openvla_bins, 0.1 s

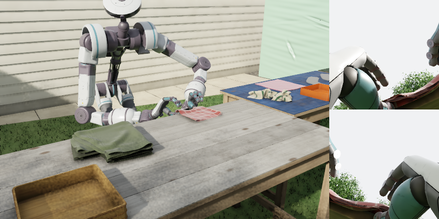R 79 -3 1701, 78 25 -57, 3 -93 -37, 36, tips 21 29 153, 30 85 155, 6 85 155. L 206 -31 1781, 28 38 -88, 0 92 39, 38, tips 21 -28 154, 30 -85 155, 6 -87 155. Base. Camera 1383, -2 -94 -33

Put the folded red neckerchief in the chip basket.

128 128 128 128 128 128 68 128 130 128 128 128 128 128 128 128 128 128 128 128 128 128 69 128 125 128 128 128 128 128 128 128 128 128 128
